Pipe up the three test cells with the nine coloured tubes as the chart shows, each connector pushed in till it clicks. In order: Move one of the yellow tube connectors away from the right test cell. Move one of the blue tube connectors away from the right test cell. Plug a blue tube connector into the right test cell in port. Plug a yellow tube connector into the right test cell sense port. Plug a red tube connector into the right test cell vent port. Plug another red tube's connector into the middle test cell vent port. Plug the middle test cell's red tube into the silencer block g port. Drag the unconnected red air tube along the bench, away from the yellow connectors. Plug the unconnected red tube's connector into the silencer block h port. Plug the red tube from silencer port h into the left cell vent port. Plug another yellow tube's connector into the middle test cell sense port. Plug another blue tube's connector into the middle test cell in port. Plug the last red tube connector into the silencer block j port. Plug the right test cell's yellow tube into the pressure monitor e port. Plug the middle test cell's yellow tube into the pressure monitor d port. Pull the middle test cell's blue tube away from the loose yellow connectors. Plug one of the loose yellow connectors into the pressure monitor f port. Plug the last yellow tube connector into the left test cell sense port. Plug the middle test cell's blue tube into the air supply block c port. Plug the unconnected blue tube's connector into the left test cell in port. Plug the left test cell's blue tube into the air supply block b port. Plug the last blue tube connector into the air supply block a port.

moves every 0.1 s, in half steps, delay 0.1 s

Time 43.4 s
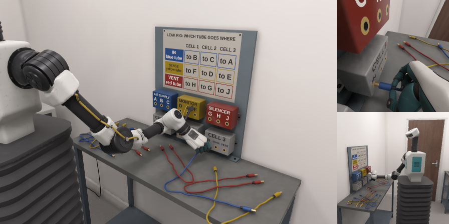C521 R547648513533587537572502430000t516536606i519555608m507545563r490543556l478541551e456606455

R504492514
R506492517
R506492517
R504490518
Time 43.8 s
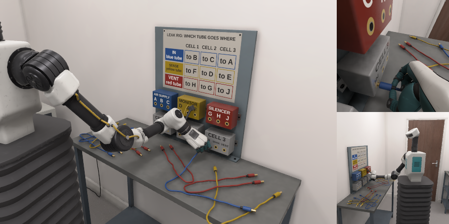C521 R547648515533587537572502430000t516536606i519555608m507545563r490543556l478541551e456605457

R504488518
R505488520
R507490521
hold
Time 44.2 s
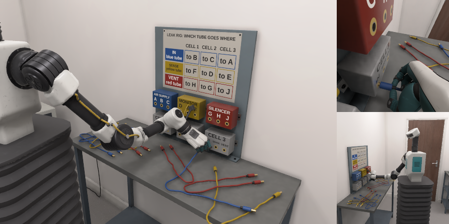C521 R548648515533587536571502430000t515537606i519556608m507545563r490543556l478541551e456604459

hold
R506490517
hold
hold
R506488515
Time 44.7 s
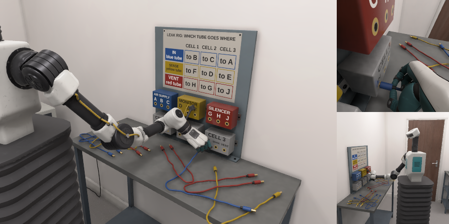C521 R548648516533587537571502430000t516537606i519556608m507545563r490543556l478541551e457604459

R506488513
R504486514
R504486516
hold
R504488516
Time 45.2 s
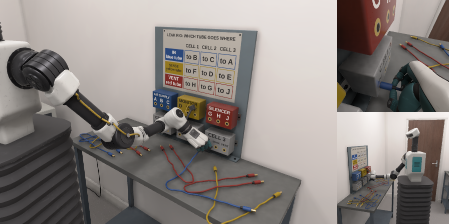C521 R548648516533587537571502430000t515537606i519556608m507545563r490543556l478541551e457604460

hold
R506488515
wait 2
R503492508
R500494502t503505497i501494496m500500503r500499502l501499501
R498496500t502498500i500503499m500499506r500497504l501499503
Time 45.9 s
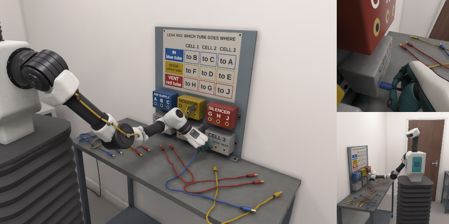C521 R548648516533587537572502430000t516536606i519556608m507545563r490543557l478541551e457604459

Rt502493501i499509500m500499510r500498506l501498507
Rt502492501i499509500r500499505l500499505
Rt501493501i499508500r500500505
Rt500497500i500503500m500500503l500500502
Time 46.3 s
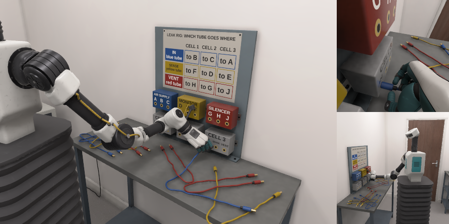C521 R548648517533586538572502431010t518529607i518565608m507544573r490540563l478539557e457604459

Ri500500501r500500504
Rt500501499i500499500r499500504l500500502
Rt500501500
hold
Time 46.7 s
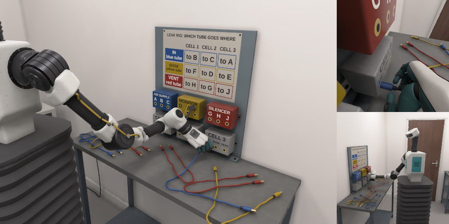C521 R548648516533587537572502430010t518529606i518565608m507543575r490540567l478539559e457604459

R497496496l501500501
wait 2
Rr501500500
Rr501500499
hold
R495480495500498500500
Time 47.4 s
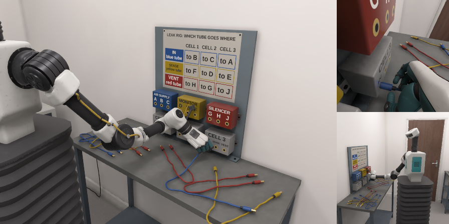C521 R548648516533587537572502430010t518529607i518565608m507543575r490540567l479539560e457604458

R490454487500492500500r500500499
R494438475496484501500
R502448459492474501500
R511466450488466504500
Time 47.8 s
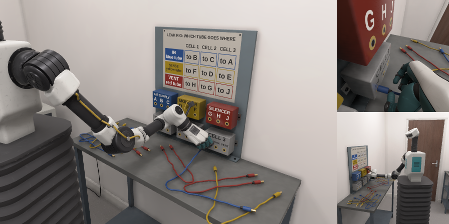C521 R548640512530587538577501436010t518529607i518565608m507543575r491540566l479539560e460605448

R516484443488462504500
R520496441488462504500
R522506438488462502500
R522508440488462502500
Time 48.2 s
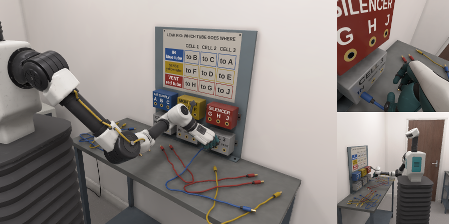C521 R552638499517592537592498461010t518529607i518565608m507543575r491540566l479539560e467600429

R520512441486462504500
R518512441486462504500
R518512439488462502500
R516512441488462502500
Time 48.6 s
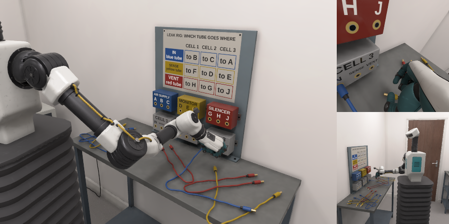C521 R556642487506595531599498488010t518529607i518565608m507543575r491540566l479539560e474590413

R514512443488464502500
R510516456490470501500
R506524471494478501500
R500524488496488501500
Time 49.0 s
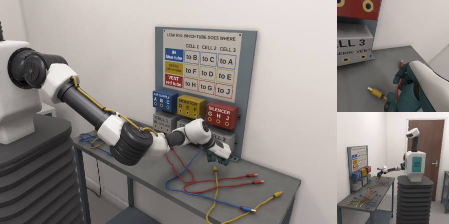C521 R558645478499597525600499508010t518529607i518565608m507543575r491540566l479539560e477582406

hold
R498500500
R498496500500500500500
hold
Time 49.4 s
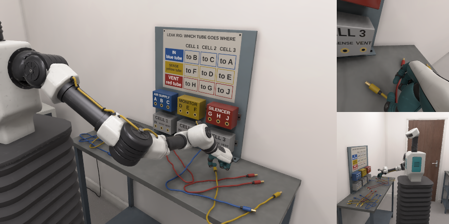C521 R558648477498597524599499512010t518529607i518565608m507543575r491540566l479539560e477583407

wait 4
R496496503
hold
hold
hold
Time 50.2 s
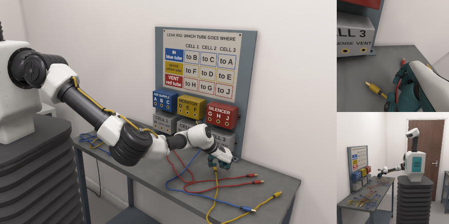C521 R558648477498597524599499512010t518529607i518565608m507543575r491540566l479539560e477583407

R495512511498510500500
R491530523496520501500
R488540528494526501500
R489542526494524501500
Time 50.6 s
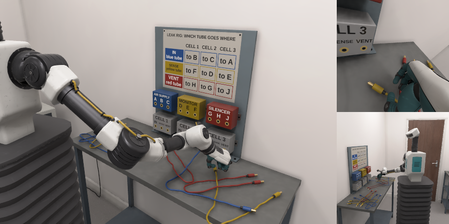C521 R557653480500597522600500500010t518529607i518565608m507543575r491540566l479539560e473592415

R492540515
R495536505
R496520499
hold
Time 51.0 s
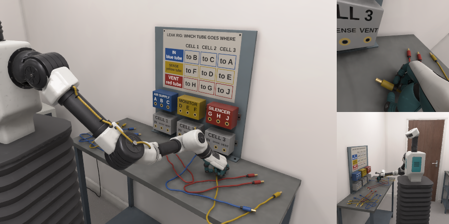C521 R556661482501598521600500495010t518529606i518565608m507543575r491540566l479539560e469598422

R498500498
hold
Rt499499500
hold
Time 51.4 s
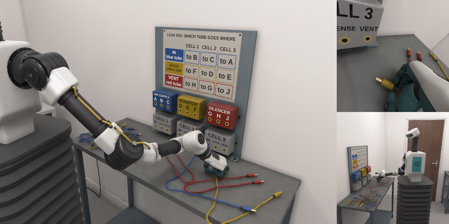C521 R556661482501598521600500495010t518529606i518565608m507543575r491540566l479539560e469598423

Rt499502500i500498500
Rt499504500i500495500
hold
Rt500503500i501495500
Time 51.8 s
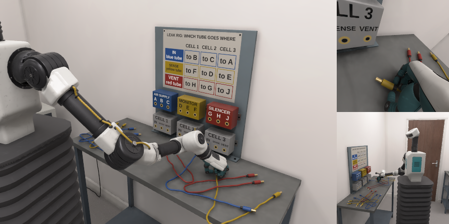C521 R556661482501598521600500495005t517532606i518562608m507543575r491540566l479539560e469598423

Ri500495500
Rt500502501
Rt500497501i500495501
Rt500501499i500498499m499500499l500500499
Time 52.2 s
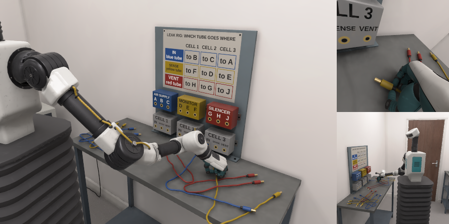C521 R556661482501598521600500495001t518534606i518557608m507543575r491540566l479539560e469598422

Rt501505498i501495497m500500497r500500497l500500498
Rt501510496i502493495l500500497
Rm500500497r500500497
Ri501493497m500500497r500500497l501500497
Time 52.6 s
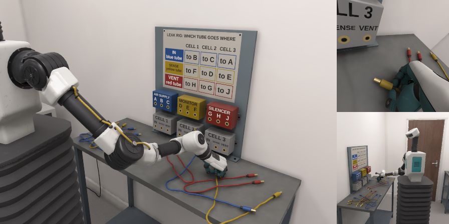C521 R556661482501598521600500494000t518536605i520555606m507543572r491540563l479539557e469598422

Rt500504499i500496499m500500497
Rt500502500i500497500m500500497r499500497l501501498
Rt500504499i500496499m500500497r499500497l500500498
Rt501505498i501495498m500500497l500500498
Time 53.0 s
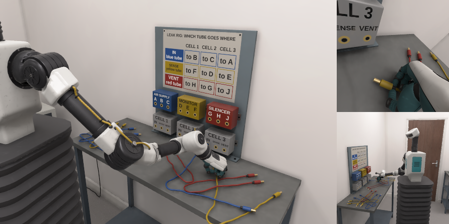C521 R556661482501598521600500495000t518536606i519555607m507544568r490540560l479540554e469598422

R498490500500502500500t500507497i501493497m500500497r500501497l500500498
R496470503502506502500t501508496i502492496m500500497l500501498
R495452509505510503500t501507497i501494497
R490456517509518507500t500504499i500496498m500501498r500501499l500501499
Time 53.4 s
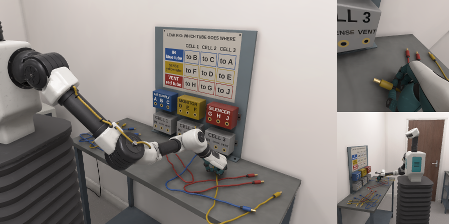C521 R556656483501597523600502491000t518536606i520554608m507544564r490541557l479541552e470596420

R483472525514524510500r500502499l500501499
R482480531516528510500
R482480531516530510500
R482480531516530512500
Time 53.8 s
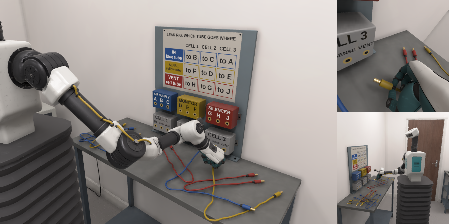C521 R553652489499595532596510472000t517535606i519555608m507545563r490542556l478542551e470597423

R482478529516530512500
R482478529516530510500
R482478529516530510500
R480480529518530512500
